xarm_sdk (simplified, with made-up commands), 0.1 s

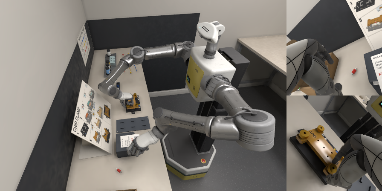R 588 -7 53, 0 2 -100, -94 -33 0, 17, tips 15 27 135, 16 74 136, 7 47 80, -11 43 71. L 565 420 142, 32 11 -94, -89 -32 -34, 34, tips 14 -16 125, 16 -86 127, 7 -47 80, -11 -43 71. Base. Camera 571 818 891, -9 -73 -67, -99 14 -2
right.set_servo_cartesian([587.7, -6.9, 53.2, -179.9, 1.1, -70.8])
right.set_gripper_position(142)
right.move_thumb(14.7, 27.1, 134.6)
right.move_index(16.2, 74.2, 135.6)
right.move_middle(6.8, 47.0, 80.0)
right.move_ring(-10.5, 43.4, 71.3)
left.set_servo_cartesian([565.0, 420.1, 142.2, -160.4, 0.0, -70.0])
left.set_gripper_position(279)
left.move_thumb(13.7, -16.2, 125.4)
left.move_index(16.1, -85.6, 126.5)
left.move_middle(6.6, -47.2, 80.0)
left.move_ring(-10.6, -43.2, 70.8)
base.move(0.0, 0.0, 0.0)

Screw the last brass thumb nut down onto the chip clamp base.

right.set_servo_cartesian([587.2, -7.3, 53.1, -179.9, 0.1, -43.5])
right.set_gripper_position(136)
right.move_thumb(14.6, 27.5, 134.6)
right.move_index(16.2, 73.5, 135.6)
right.move_middle(6.7, 47.5, 80.1)
right.move_ring(-10.5, 43.4, 71.4)
left.set_servo_cartesian([564.8, 419.8, 142.6, -160.4, -0.1, -70.0])
left.move_thumb(13.4, -15.5, 125.5)
left.move_index(16.3, -85.3, 126.0)
left.move_middle(6.6, -47.2, 80.1)
left.move_ring(-10.6, -43.2, 70.4)
base.move(0.0, 0.1, 0.0)
